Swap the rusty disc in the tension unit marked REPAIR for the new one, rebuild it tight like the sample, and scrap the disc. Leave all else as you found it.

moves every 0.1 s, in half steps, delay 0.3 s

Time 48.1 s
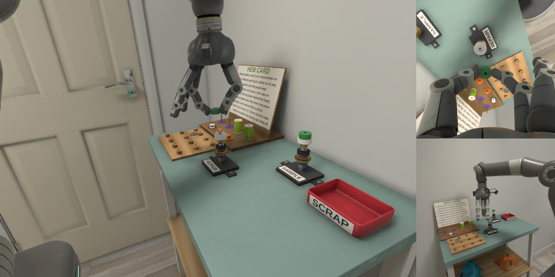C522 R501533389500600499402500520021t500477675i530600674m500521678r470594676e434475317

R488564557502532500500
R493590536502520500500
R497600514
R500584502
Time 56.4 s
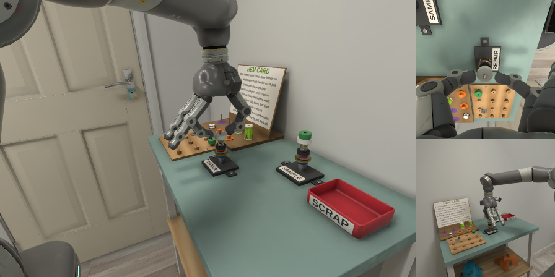C522 R503549377500600500406500467034t500470658i530625657m500528660r470625657e452479293

Rt500511500m500489500
Rt500502499i500498501m500497499r500499501
Rt500498500i500500501m500498500r500500499
Rt500500498i500500501m500496498r500499500
Rt500502498i500497503m500494498r500496503
Ri500493506r500496504
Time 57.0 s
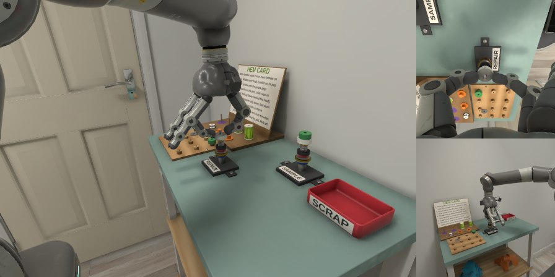C522 R503549377500600500406500467023t500475659i530624657m500522660r470625657e452479293

Rt500503499i500495504
Rt500504499i500499500m500495498r500494505
R500496500i500502499m500494498r500493505
R500490500t500505499i500502498m500493498r500494505
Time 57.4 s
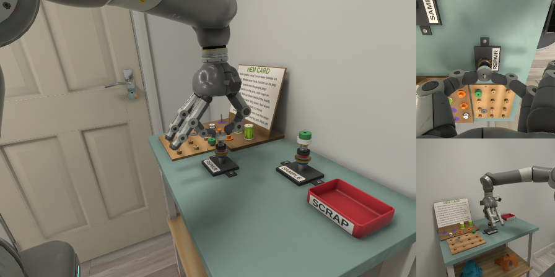C522 R503549377500600500406500467023t500474657i530617664m500520659r470621660e452479293

R500476500t500506498i500501499m500492497r500493505
R500462500i500498501m500491496
R500456500t500507497i500494504m500489496r500498501e508506496
R500460500i500493504m500489495r500497502e526514489
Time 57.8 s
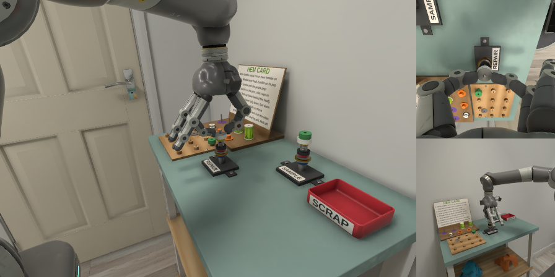C522 R503547377500600500406500467022t500474658i530615665m500520660r470615665e451478293

R498466506t500508496i500493505m500488494r500495503e528514495
R489472518t500509496i500492504m500487494e522512507
R472482545i500493504m500486493r500496502e517510525
R457494570t500510496i500495503m500485493r500495502e514508543
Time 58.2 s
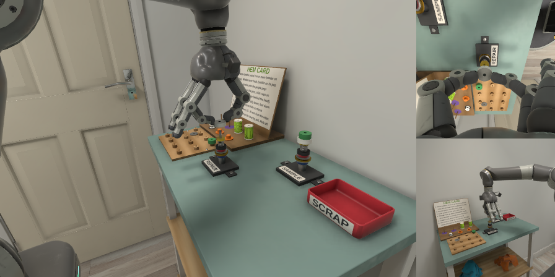C522 R503538377500600500406500467022t500474658i530609669m500520660r470609669e455480292

R445500584t500510495i500494503m500484492r500494503e510508556
R443502586i500494503r500493503e511512562
R445512586502498500500e512516560
R449526582i500497501r500496502e514518557
